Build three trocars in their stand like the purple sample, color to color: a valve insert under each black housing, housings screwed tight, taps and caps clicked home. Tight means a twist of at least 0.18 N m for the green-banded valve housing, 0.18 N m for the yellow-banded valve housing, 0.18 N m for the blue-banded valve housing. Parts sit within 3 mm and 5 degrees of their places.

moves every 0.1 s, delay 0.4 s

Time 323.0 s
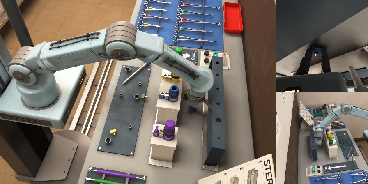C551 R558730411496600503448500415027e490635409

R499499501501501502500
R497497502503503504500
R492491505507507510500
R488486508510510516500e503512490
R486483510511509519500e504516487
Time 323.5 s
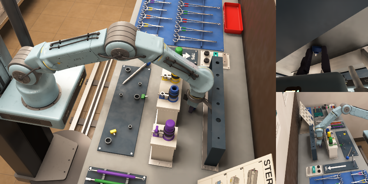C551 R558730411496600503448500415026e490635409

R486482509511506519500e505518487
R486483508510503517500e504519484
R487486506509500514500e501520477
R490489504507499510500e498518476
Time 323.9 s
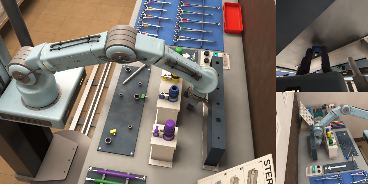C551 R554726413483598513440500420026e491637407

R493490503506499506500e497513480
R496491504506501502500e496506483
R498491505507503499500e494499484
R502492506507507494500e491493481
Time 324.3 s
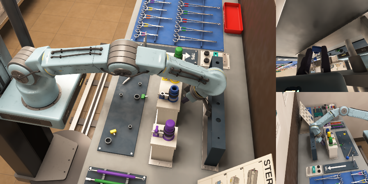C551 R548719417460587528437496423026e492645399

R507492507505511491500
R510489507503517489500
R511484506500522488500
R509475500495519489500
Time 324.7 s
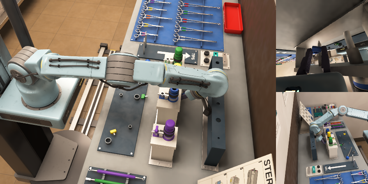C551 R546715418457582537436501424026e490648391

R505467495490515492500
R496463494490515498500
R486463493493518504500e478459511
R473466492495523507500
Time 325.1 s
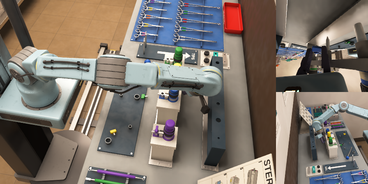C551 R550710421481585548420515441026e484640383

R461472494495527509500
R454483495494530510500
R451493495493533510500
R452503496493534509500
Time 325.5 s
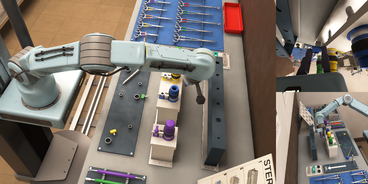C551 R549694418495592539409512461026e474622385

R454512496492536509500
R458520498492536508500
R461526498492536506500
R465534497492536505500
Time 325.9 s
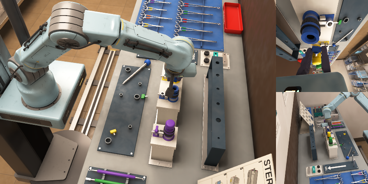C551 R530686416498595532400496505026e457602390

R471540498492536504500
R479545498492534503500
R485548498492532502500
R492547499493528501500
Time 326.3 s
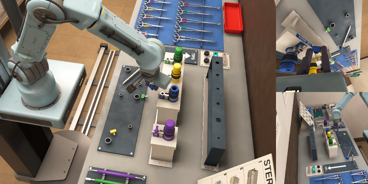C551 R511694414501598521419489557026e447592400

R496543499494523500500
R499526499496514499500
R499511500
R500503500500502500500
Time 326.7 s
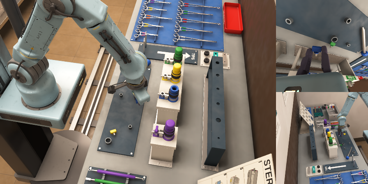C551 R501714413504600507459495591026e454594408

R500502500500501500500
R500501500
hold
hold
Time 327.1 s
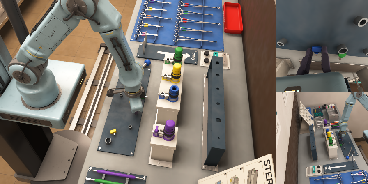C551 R499727413505600500480501598026e464600415

R501501500
R500503500
R500505500
R500506500
R500505500
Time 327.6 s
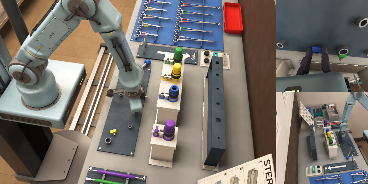C551 R499727413505600500481501598026e464600415

R500500500
hold
hold
hold
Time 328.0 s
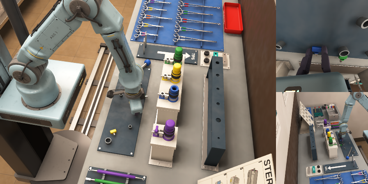C551 R499729413505600500481501598026e466601415

hold
hold
R500500500500500500510
R500500500500500500508
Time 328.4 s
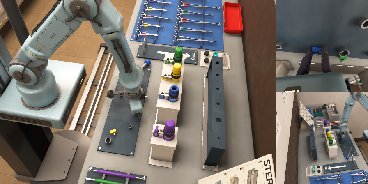C551 R499729413505600500481501598026e465601415

hold
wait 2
R500500502
R500500503
hold
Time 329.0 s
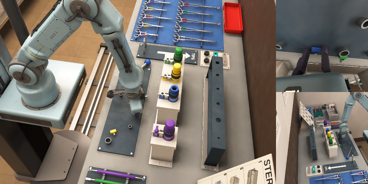C551 R499729413505600500481501598034e466601415

hold
R499494500
R499487501
R500479500
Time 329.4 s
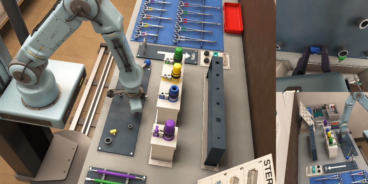C551 R499729414505600500481501598034e466601416

R501473500
R500465500
R499459500
R500456500
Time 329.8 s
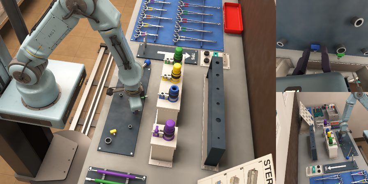C551 R499725414505600500481501598034e463599416

R500454500
R500457500
R500463500
R501473500
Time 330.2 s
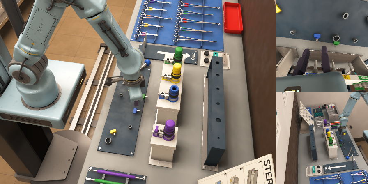C551 R499708414505600500481501598034e451591417

R500482500
R500491500
hold
hold
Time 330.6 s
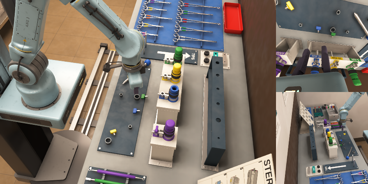C551 R499690414505600500481501598034e437584419

hold
B500505500
B500513500
B499523500
B499532500
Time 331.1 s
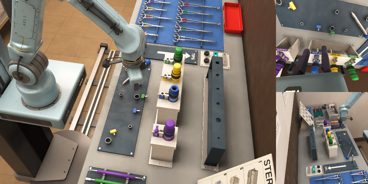C551 R499687414505600500481501598034e434582419

B500540500
B500547499
B499554499
B499559500
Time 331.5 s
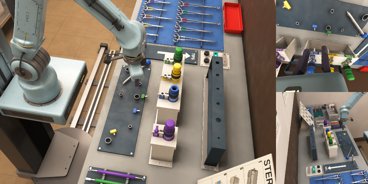C551 R500687421505600500481501598034e435582425

B499563500
B499564500
B499565499
B499566499
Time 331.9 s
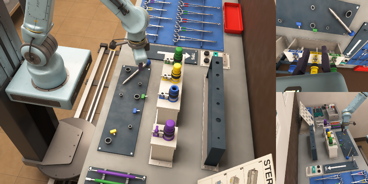C551 R504687442505600500481501598034e438582444

B500564500
B499562500
B498558500
B499552499
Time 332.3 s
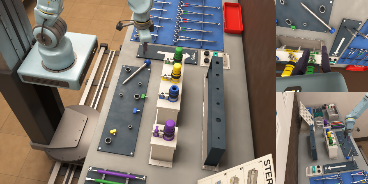C551 R509687470505600500482501598034e443582472

B500546499
B500538500
B499530500
B499521500
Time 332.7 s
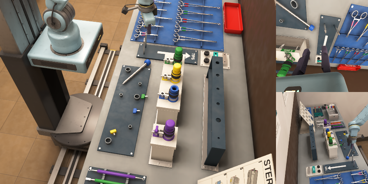C551 R513687497505600500481501598034e448582499

R500500499 B500512500
hold
hold
hold
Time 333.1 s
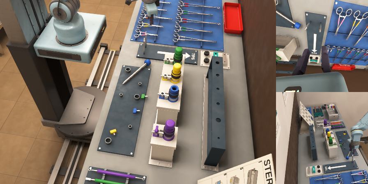C551 R516687512505600500482501598034e451582516

hold
hold
hold
R500501500
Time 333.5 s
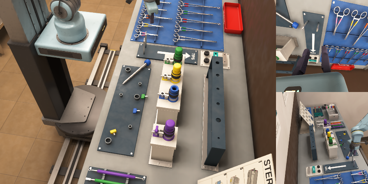C551 R517687513505600500482501598034e452582519

R500507500e500507500
R500515500e500515500
R500521500e501521500
R500525500e503522499
R500524500e502521499
R500521500e501520500
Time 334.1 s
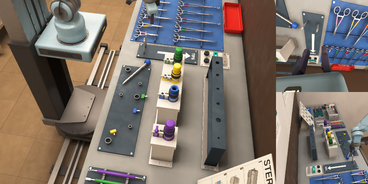C551 R517689514505600500482501598034e452583519

R500519500e499519501
R500520500e500520500
R500517500e498519500
R500510500e495516501
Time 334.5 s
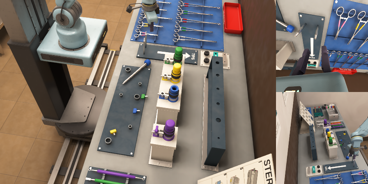C551 R517700514505600500482501598034e453593519

hold
hold
hold
hold
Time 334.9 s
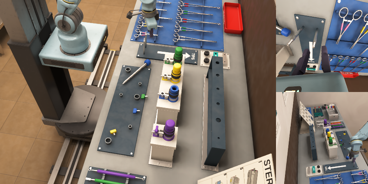C551 R517708514505600500482501598034e453601519

hold
R500496500500504500500
R500490499501509500500
R499484496502516500500
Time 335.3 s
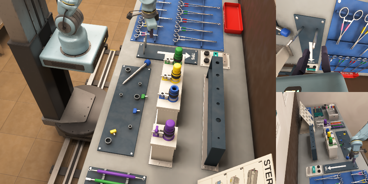C551 R517708514505600500482501598034e451603519

R499481492502523501500
R499483483502532501500
R499487475503539501500
R498493471503543501500
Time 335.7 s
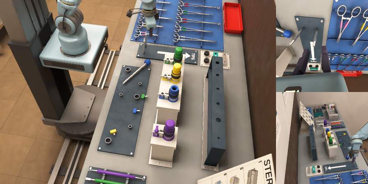C551 R517705513505600500491500600034e450603520

R498499471503544501500
R499505472503544501500
R499509472503545501500
R500512473504545501500
